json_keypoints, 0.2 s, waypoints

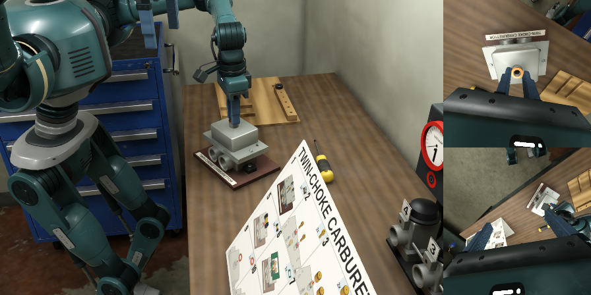R 390 -148 411, 0 0 -100, 0 100 0, 110. L 484 9 146, 0 1 -100, -52 86 1, 24. Base. Camera 738 -925 674, -25 80 -54, 96 26 -5
{"right": {"points": [389.5, -147.6, 530.8, 389.6, -212.5, 410.8, 389.5, -82.5, 410.8]}, "left": {"points": [484.6, 7.8, 266.1, 473.0, 28.0, 146.3, 495.9, -9.7, 145.8]}, "base": [0.0, 0.0, 0.000]}

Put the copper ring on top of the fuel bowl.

{"left": {"points": [485.5, 8.2, 264.1, 474.9, 26.9, 144.3, 495.9, -8.0, 143.9]}, "base": [0.1, -0.1, 0.000]}
